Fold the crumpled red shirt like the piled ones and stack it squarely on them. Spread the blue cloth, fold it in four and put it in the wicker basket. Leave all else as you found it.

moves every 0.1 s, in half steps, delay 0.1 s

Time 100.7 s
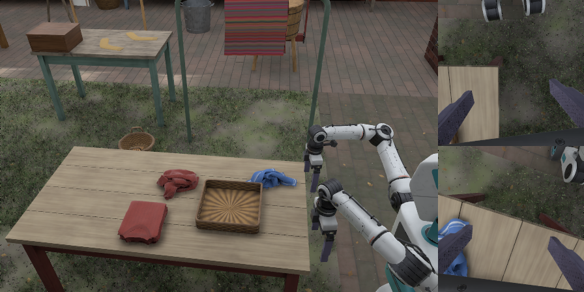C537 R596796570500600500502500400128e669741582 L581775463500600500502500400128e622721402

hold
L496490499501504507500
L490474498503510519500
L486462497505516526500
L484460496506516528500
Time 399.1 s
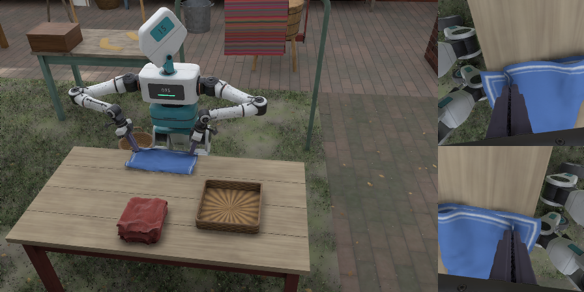C537 R372826674533594492515503599002e288760721 L450826663466594504486499401002e545760680

R500514515503500497500 L495514535513500505500
R499512513501500496500 L496514533512500503500
R498510510 L496512526508500501500
R501508509503500499526 L499508519506500500516
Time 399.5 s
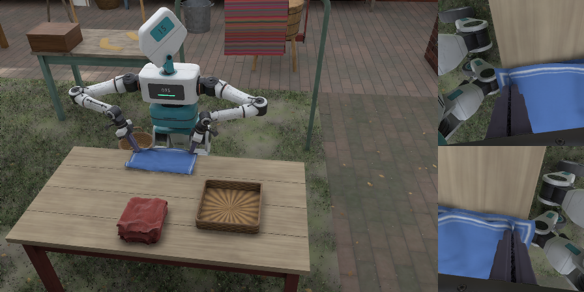C537 R372828677535594494515501599002e287761724 L449829670464593511486506401002e546762681

L500504511
R500502500502500501536 L500500504502500501524
R500500504503500499500 L500500504503500499500
R502500512505500498500 L501500507504500500510
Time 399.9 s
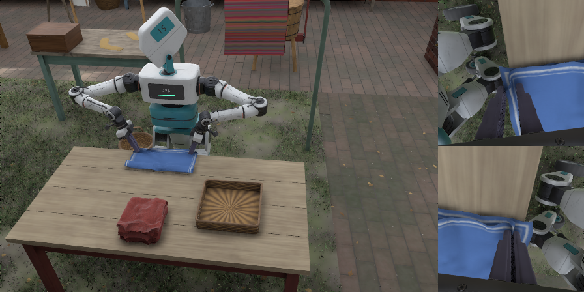C537 R372829678535593496515499599034e287761724 L449829672464592514486509401028e546762681

R504500523510500497500 L503500514505500498500
R506500535514500497500 L503500520507500499500
R504500543517500496500 L503498525509500499500
R504498543519500495496 L505496526509500499500
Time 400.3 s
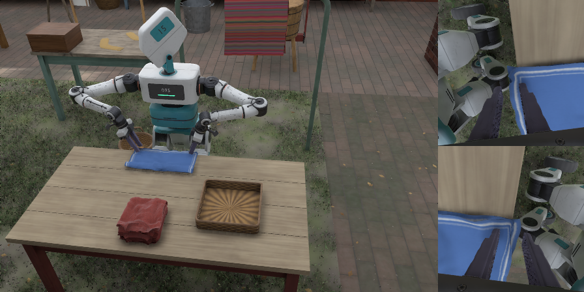C537 R373829686538592506515488598038e287761725 L450829676465592519486515402028e546762682

R505494541517500496500 L504492523509500499500
R506486533512500498500 L503484519509500499505
R504470512 L503470503503502497500
R502454490499500504506 L503454488497502497508e499478491
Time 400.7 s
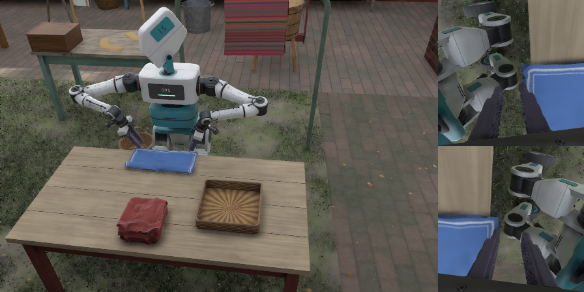C537 R374825691539591512514481597034e287760726 L451825679466591523486519403032e546761682

R503446475493500506500 L505446476493500497500e499472493
R506444470491498505509e506480468 L507446471491500496500
R507446462489498506500 L507448462489502496500
R508450454488500508500 L507450455486502497504
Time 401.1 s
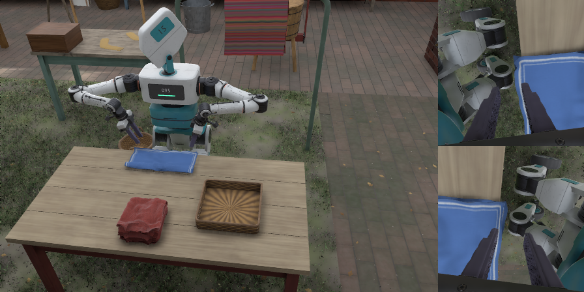C537 R375813684535594506515488598043e288756719 L452813673469594517485513402036e546755680

R509458452490500509500 L508458454486500497500
R508466454491498507500 L508466458489500496500
R505482472 L504482474
R502496490497500501500
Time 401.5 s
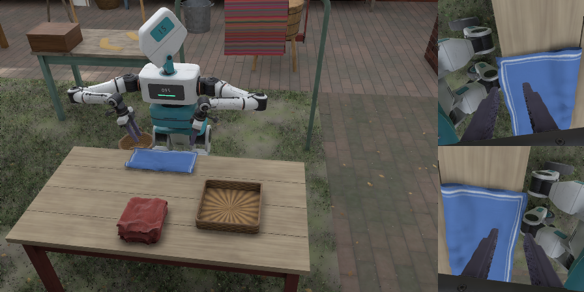C537 R377806675530595501514495599043e291754710 L454806664471595509485505401040e544753678

L500500500
L500500500
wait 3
R499500502
hold
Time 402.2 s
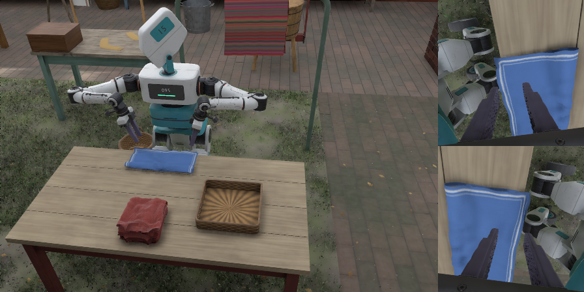C537 R377806675530596500514495599043e291754710 L454806664471595509485505401040e544753678

hold
hold
R498502495502510501500 L509498495500492500500
R497502492504520501500 L517496490503484499500
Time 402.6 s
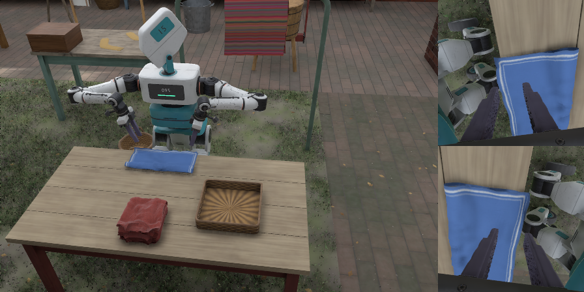C537 R376806675529596500520494598043e291754710 L455805663471595508489506401040e545753679

R497500492506526502500 L523494486503482497500
R495500491506528502503 L526492483503478497503
R494502489506528502500 L527492481505476498500
R494502489505528504500 L529492481505474498500
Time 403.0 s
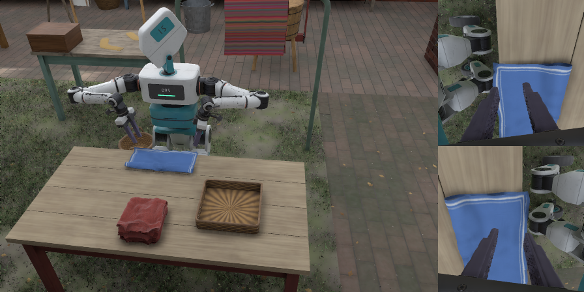C537 R375806673527596498540491591046e292754710 L460804659472596507507509401040e548752683

R494502489505530504500 L532492480505472498500
R494504489507532503500 L535490477505470498500
R494504489507534503500 L538490476505470498500
R494504489505534504500e503492493 L538490476507468499503
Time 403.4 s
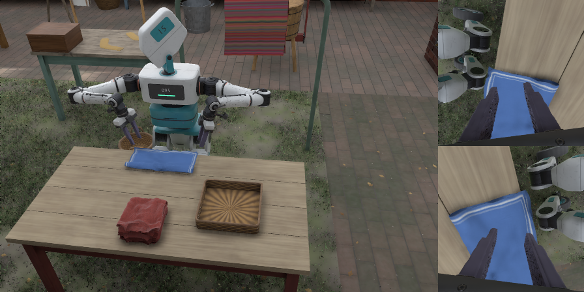C537 R374807670524597497559488580046e292753708 L467802655472596505526512404043e551751688

R494504489505534504500e503492493 L538490476508466497500
R494504489507534503500e501496492 L540490475506466496500
R492506488507534503500e504498491 L541490473506466496500
R492506488507534503500e504498491 L541490473506466496503
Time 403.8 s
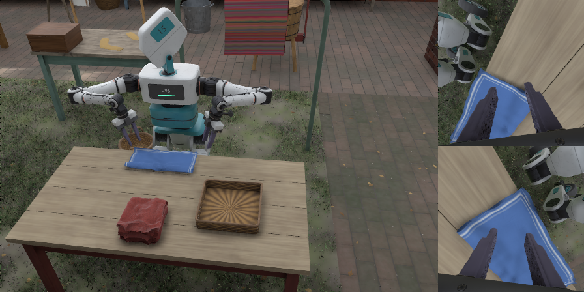C537 R373808668521598495578486561046e293752706 L476800649473596502551517415046e553751692

R492508488507534503500e501500492 L540490475508466497500
R492510488505534504503e504500491 L540488475507466499500
R493514491505534504500e506502490 L540488475506466496500
R493518491507534503500e506502490 L540490475506466496500
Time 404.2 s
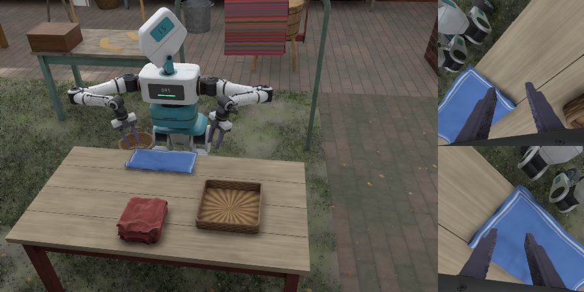C537 R371810666517598495592486538049e294752705 L485797644474597501571519433049e554751695

R491522490507534503500 L538490474506466496500
R493522491505532504500 L538490474505466498503
R493524491505530504500 L536490476505468498500
R493526491506530502500 L535492477506470496504
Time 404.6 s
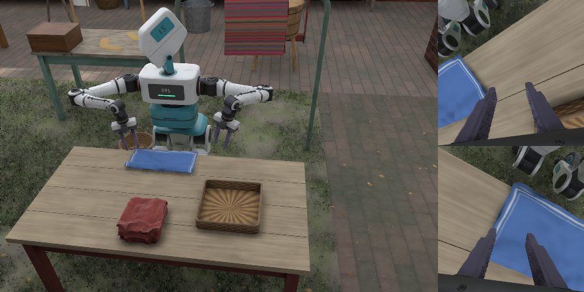C537 R369815663513599497598488513049e295753703 L493795638476597499586521454052e554750696

R493526491506528502500 L532492478506472496500
R492524493506528502500 L530492480505474498500
R494524493505526504500 L529492481505476498500
R494524493503522503500 L526494484503478497500
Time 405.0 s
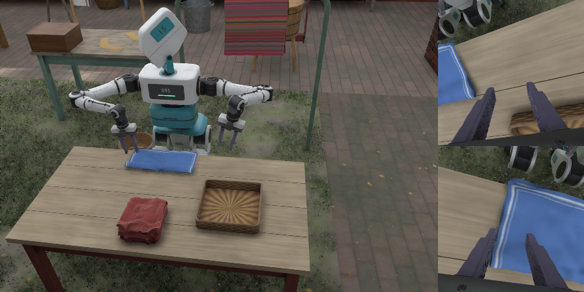C537 R368822661510600499599490489049e296756701 L501793633479598499595520476053e554750695

R495524496502512501500 L523494486503480499500
R498528499 L520494488503484499503
R500530500 L512496492503490499500
R498532499 L503500497
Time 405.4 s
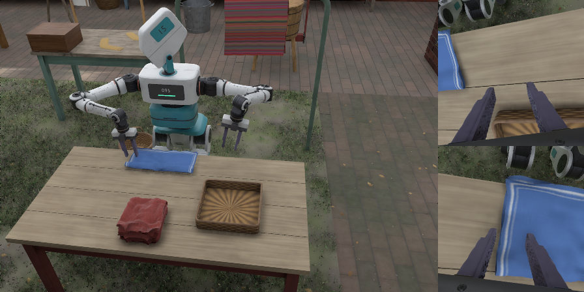C537 R367827661510600499598490486049e296758701 L504792631479598498597520486056e553750694

R497532501
R497526501
R500514500
R500510500500500500496
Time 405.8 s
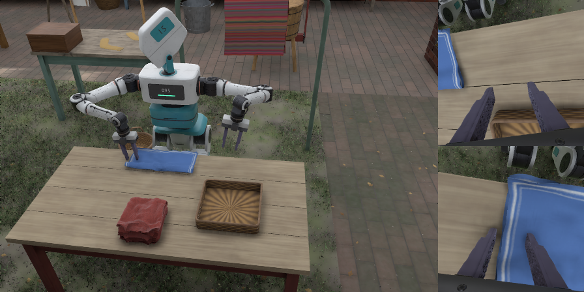C537 R367831661509600499599491486049e296760701 L504792631479598498597520486056e553750694

hold
hold
hold
R503508499499500497493
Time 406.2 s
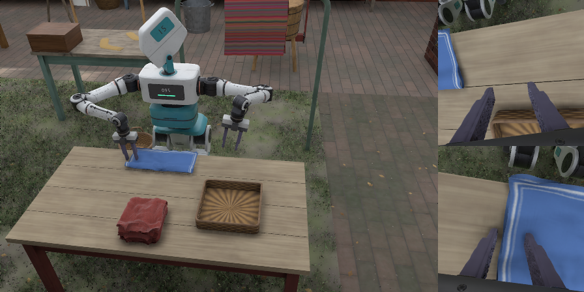C537 R366832661508600499599492486041e297760701 L504792631479598498597520486056e553750694

R505508498500500496500
R514508497499500491492
R516508498497500490500
R519508497497500490491
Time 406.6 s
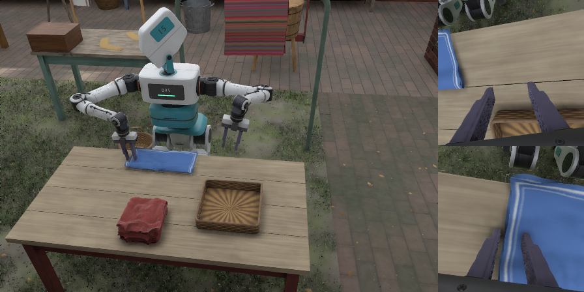C537 R366832661509600498598491485029e296760702 L504792631480598498597520486056e553750694

R522508498498500488500
R522508498498500488490
R522508498498498488500
R522506498498498488490
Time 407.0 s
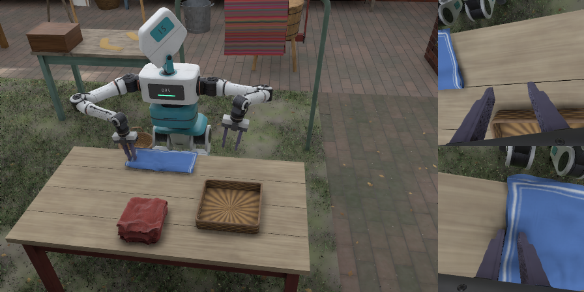C537 R368832661513599498598487486014e296761702 L504792631479598498597520486056e553750694

R520506497498500488500e498502506
R516506498499500491493e496498505
R516506498499500493493
R511506500
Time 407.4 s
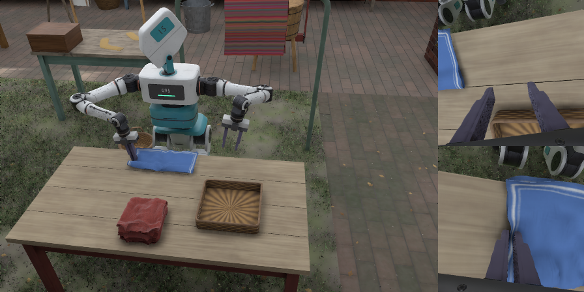C537 R371832660517599497598483486006e296760702 L504792631479598498597520486056e553750694

R510506502
R510504502
R506504500
hold
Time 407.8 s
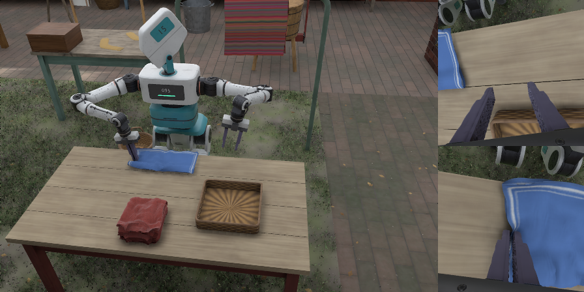C537 R372831660517598497597483486006e296761701 L504792631479598498597520486056e553750694

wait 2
R508490501
R513476499502500501500
R519466497502500501495
R519462497
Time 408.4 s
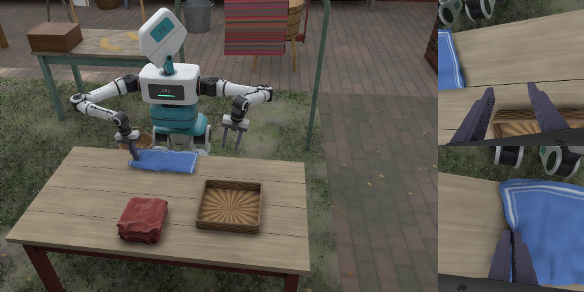C537 R374828660517599498598483486004e298759699 L504792631479598498597520486056e553750694

R520458497499500502500
R525458497
R527458496501500503500
R530458495501500503500
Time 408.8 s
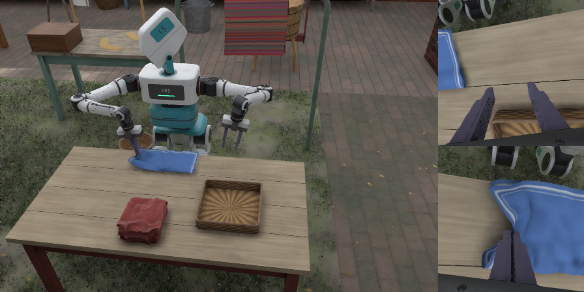C537 R380818659515599498598484486002e302756693 L504792631480598498597520486056e553750694

R535458494
R536458495501500503500
R539460494501500503500
R543462494e537468467
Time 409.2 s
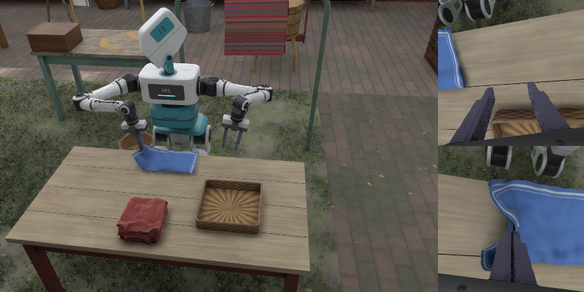C537 R387810658513599498598486485002e309751685 L504792631480598498597520486056e553750694

R545466494499500502500e542470465 Le499494504
R548468493
R551474492501500503500
R551478492501500503500
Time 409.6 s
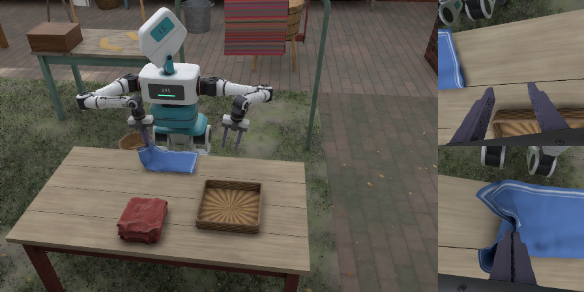C537 R397802657512599498598488486002e319745678 L504792631479598498597520486056e554749694

R552482493499500502500
R554488494499500502500
R552494493499500502500
R553500491499500502500
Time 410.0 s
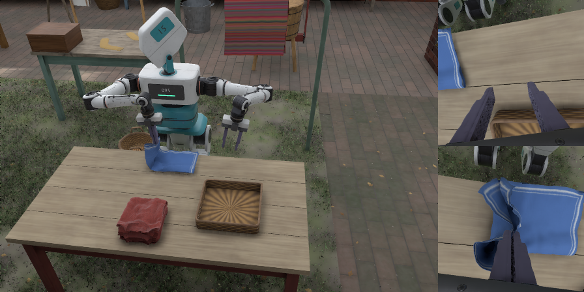C537 R409799655510600499598490485002e331742671 L504792631480598498597520486056e554749694

R553506491499500502500
R552510493499500502500
R550514494499500502500
R548520493
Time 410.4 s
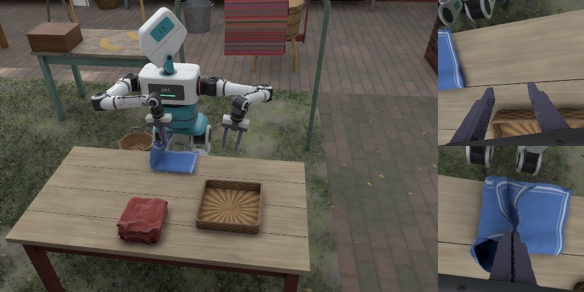C537 R420800653507600499599492485002e343742667 L504792631480598498597520486056e554749694

R546524493501500503500
R543526494e549502491
R539530494499500502500
R536532495
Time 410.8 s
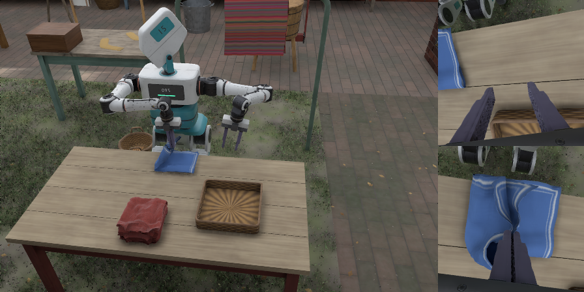C537 R430806652505600500599495485002e354744665 L504792631480598498597520486056e554749694

R535532494499500502500
R532534496
R527534496499500502500
R526532495
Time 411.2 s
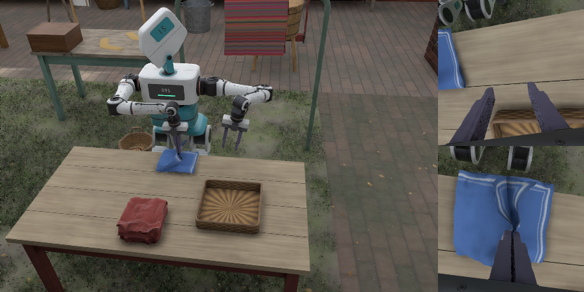C537 R438814651503600499599497485002e362747664 L504792631480598498597520486056e554749694

R523532496502500501500
R519532497501500503500
R516530498
R513524499
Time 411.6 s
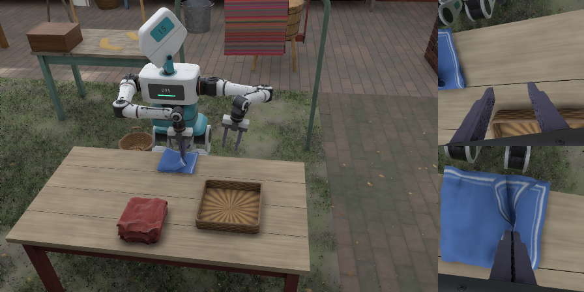C537 R442820650502600500599498485002e368751664 L504792631480598498597520486056e553749694

R507514499
hold
hold
hold
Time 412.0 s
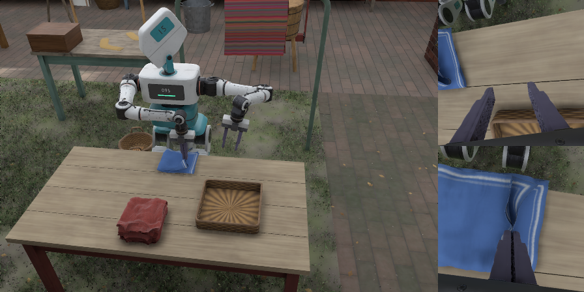C537 R444823650502600500599498485002e368752664 L504792631479598498597520486056e553749694

hold
R506502500
R512504498
R514506497499500497500
R516508498
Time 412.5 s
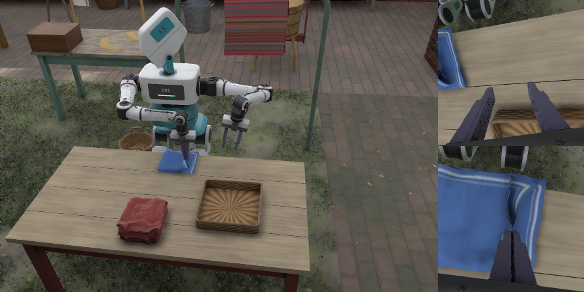C537 R446824649503600500599497485002e370753664 L504792631479598498597520486056e554749694

R518508499499500497500
R520508497499500497500
R521508496500500496500
R521508496
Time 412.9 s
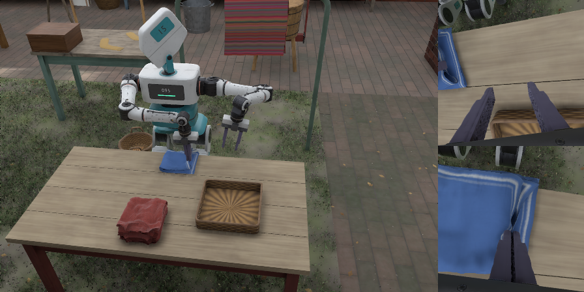C537 R450826649505600499599494485002e373754665 L504792631479598498597520486056e554749694

R520506497499500497500
R518506499499500497500
R515506500
R513506499499500497500
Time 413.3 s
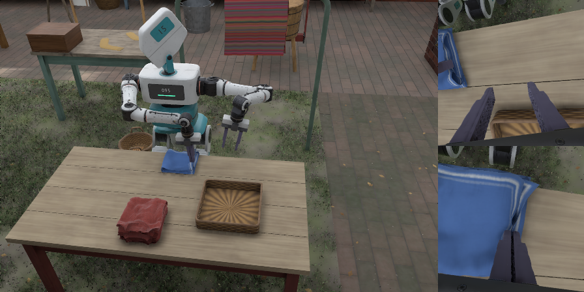C537 R454827648507600499599493485002e376756665 L504792631479598498597520486056e554749694

hold
hold
hold
R503500499501500498514
R505502498501500498522
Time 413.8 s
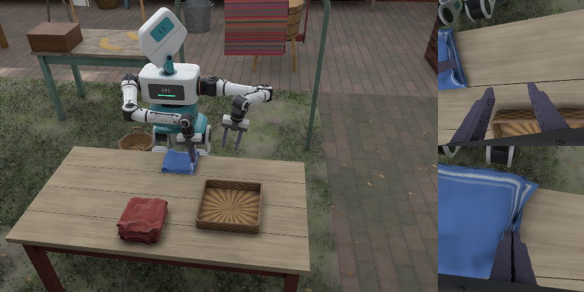C537 R455827648508600498599492485002e376756665 L504792631479598498597520486056e554749694

R507502499500500496500e498498499
R511500500500500496524e500498500
R516498498499500493500
R525498497499500491500
